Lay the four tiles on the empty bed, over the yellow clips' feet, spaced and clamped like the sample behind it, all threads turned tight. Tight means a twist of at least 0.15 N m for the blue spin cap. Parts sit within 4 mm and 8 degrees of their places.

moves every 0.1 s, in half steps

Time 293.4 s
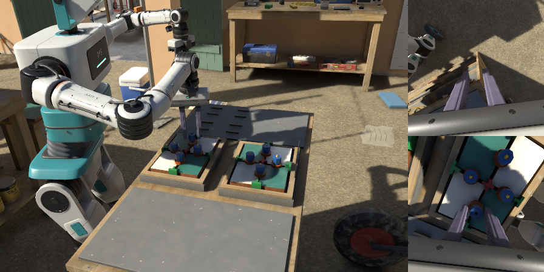C528 R487646522500600501400500501036e456594455 L477633645500600500564500577029e412576682

R500500500500406500500
R501500498499392497500
R500500500499390497500
R500500500500388500500
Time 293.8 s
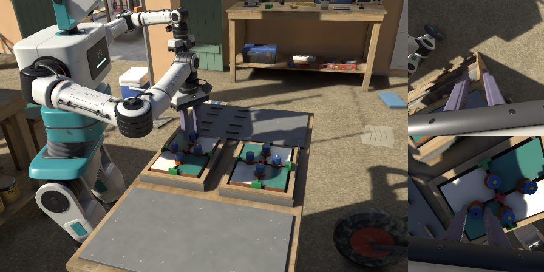C528 R487646522500600501427501432036e456592454 L477633645500600500564500577029e412576682

R500500500500388500500
R500500500501390498500
R500500500501390498500
R500500500500390500500
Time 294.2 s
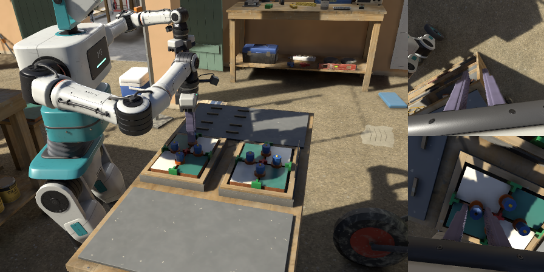C528 R487646522500600501502501400036e456590454 L477633645500600500564500577029e412576682

R500500500500390500500
R500498500501390498500
R500500500501390498500
R500500500499388497500
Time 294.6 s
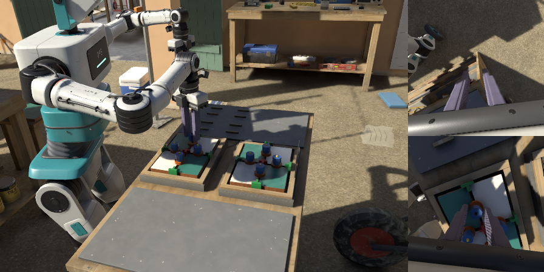C528 R487646522500600501576501435036e456589454 L477633645500600500564500577029e412576682

R502500501499388497500
R500500500500390500500
R500500500500390500500
R500500500500390500500
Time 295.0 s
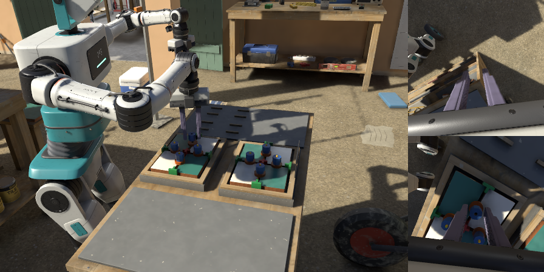C528 R487646522500600501599500513036e456587454 L477633645500600500564500577029e412576682

R500500500500390500500
R500500500501390498500
R500500500501388498500
R500500500498388499500
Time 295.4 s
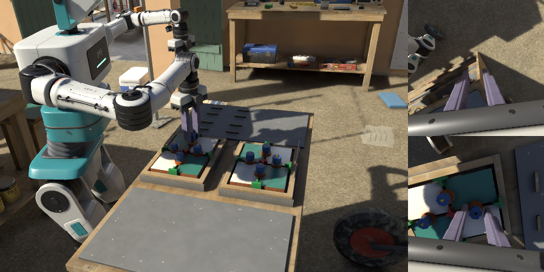C528 R487646522500600501565499576036e456586453 L477633645500600500564500577029e412576682

R500500500498390499500
R500500500500390500500
R501500498501390498500
R501500498501390498500
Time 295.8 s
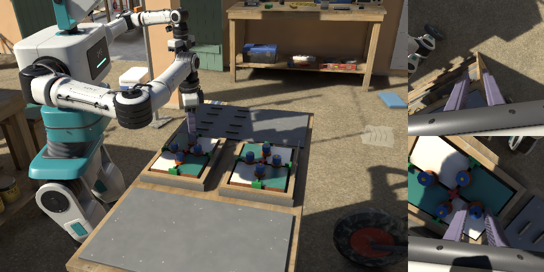C528 R487646522500600501487499599036e456586453 L477633645500600500564500577029e412576682

R500500500498396499464
R500500500498426499500
R500500500500458500500
hold
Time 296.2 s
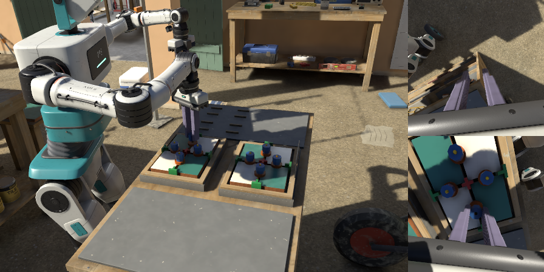C528 R487646522500600501428499569025e456585453 L477633645500600500564500577029e412576682

R500500500500504500500
R500500500500546500500
R500500500500588500500
R500500500500608500500
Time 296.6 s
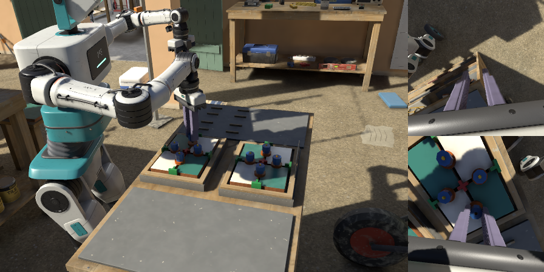C528 R487646522500600501454499589024e456585453 L477633645500600500564500577029e412576682

R499500502502610501500
R499500502502610501500
R499500502502610501500
R501500503502610501500
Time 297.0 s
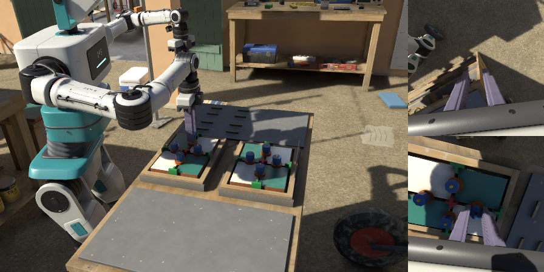C528 R487646522501600501535499594024e456586453 L477633645500600500564500577029e412576682

R501500503502612501500
R501500503502612501500
R499500502502610501500e500500500
R501500503502610501500
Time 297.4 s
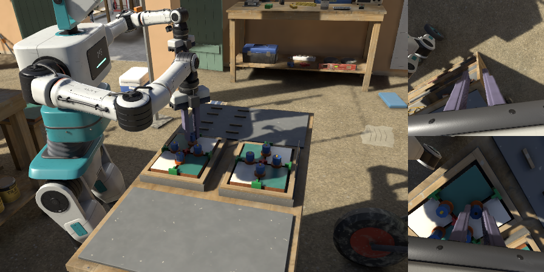C528 R487647522500600500593500537024e456587454 L477633645500600500564500577029e412576682

R502500501502610501500
R502500501502612501500
R502500501501612498500
R502500501501610498500
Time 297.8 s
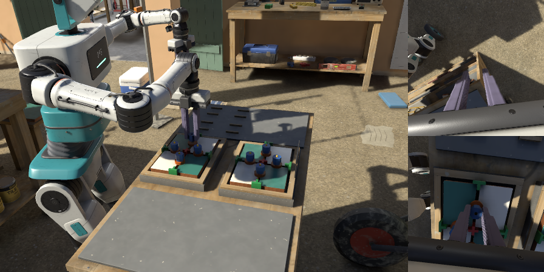C528 R487647522500600500589500455024e456588454 L476633645500600500564500577029e412576682

R502500501502610501500
R502500501502612501500
R502500501500612500500
R502500501500610500500
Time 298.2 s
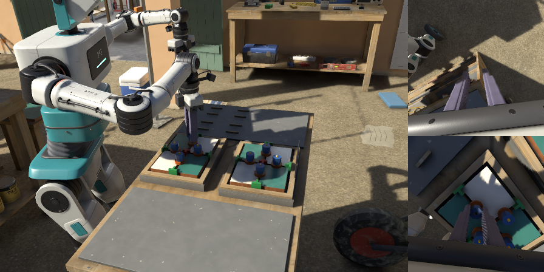C528 R487647522499600501527501404024e456590454 L476633645500600500564500577029e412576682

R502500501500610500500
R502500501500612500500
R502500501500612500500
R502500501500610500500
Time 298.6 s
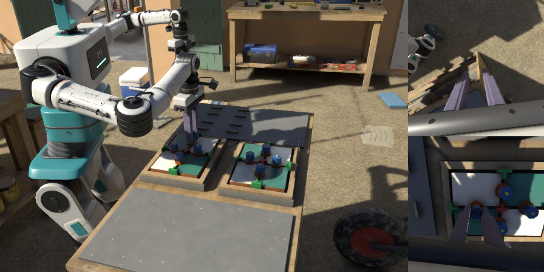C528 R487647522499600501446501416024e456592454 L477633645500600500564500577029e412576682

R500500500500610500500
R500500500500610500500
R500500500500606500512
R500500500499580502500
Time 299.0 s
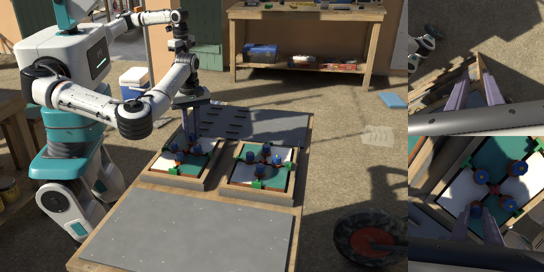C528 R487647522500600501402501482024e456594455 L477633645500600500564500577029e412576682

R500500500499550502500
R500500500500524500500
hold
hold
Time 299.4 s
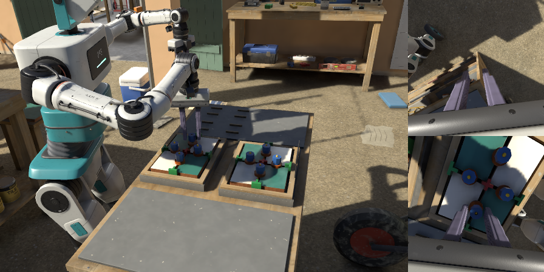C528 R487647522500600501400500505036e456594455 L477633645500600500564500577029e412576682

hold
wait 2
R500500500500454500500
R500500500500408500500
R501500498501390498500
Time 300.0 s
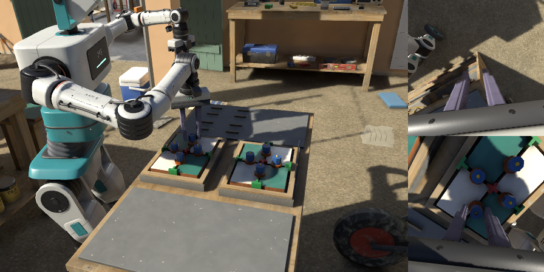C528 R487647522500600501404500472036e456593455 L477633645500600500564500577029e412576682

R500500500501390498500
R500500500499390497500
R500500500498388499500
R500500500500388500500
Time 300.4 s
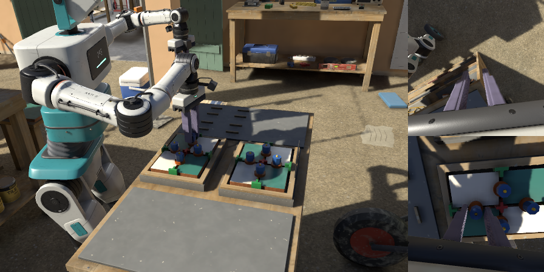C528 R487647522500600500457500410036e456591454 L477633645500600500564500577029e412576682

R501500503501394498500
R500500500501422498500
R500500500500448500500
R500500500500460500500
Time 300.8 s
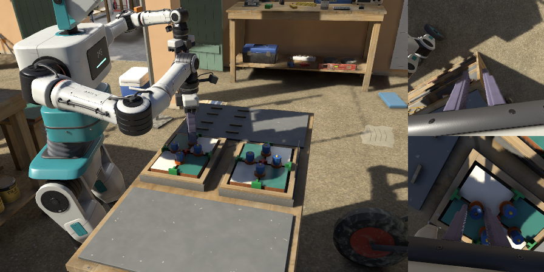C528 R487647522500600501517501401036e456590454 L477633645500600500564500577029e412576682

R500500500500464500500
R500500500500464500500
R500500500500464500500
R500500500500464500500
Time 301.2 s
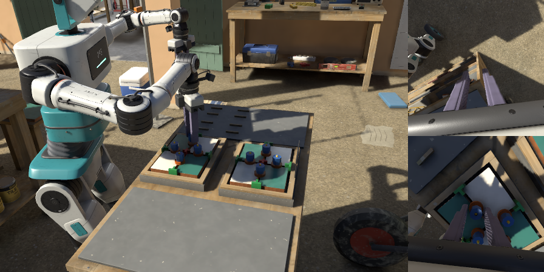C528 R487647522500600501544501410036e456590454 L477633645500600500564500577029e412576682

R500500500500464500500
R500500500501464498500
R500500500501464498500
R500500500500464500500
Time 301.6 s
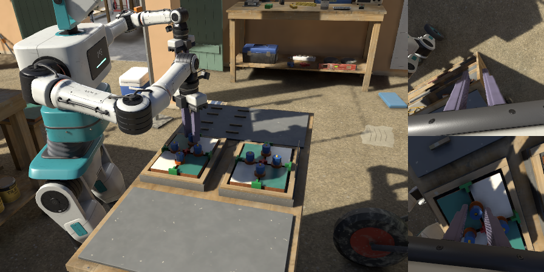C528 R487647522500600501567501426036e456589454 L477633645500600500564500577029e412576682

R500500500500460500500
R500500500500434500500
R501500498498406499500
R500500500499392497500
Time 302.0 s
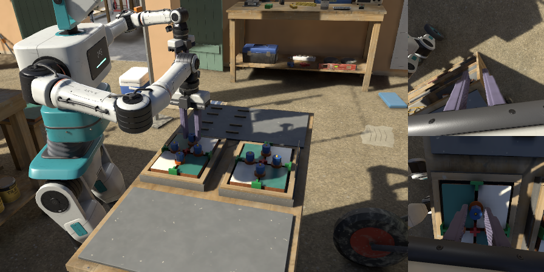C528 R487647522500600501594500467036e456588454 L477633645500600500564500577029e412576682

R500500500501390498500
R500500500500390500500
R500500500500388500500
R500500500500388500500
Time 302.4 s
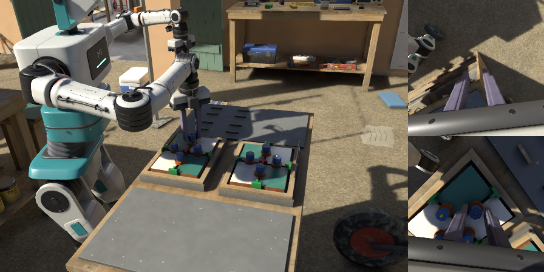C528 R487647522500600501588499548036e456587454 L477633645500600500564500577029e412576682

R500500500498390499500
R500500500499390497500
R500500500501394498500
R501500498500420500500
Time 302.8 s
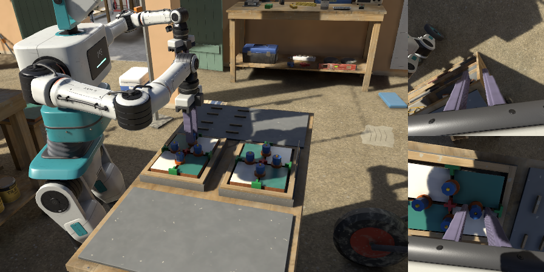C528 R487647522500600501525499597036e456586453 L477633645500600500564500577029e412576682

R500500500500448500500
R500500500500462500500
R500500500500464500500
R500500500500464500500
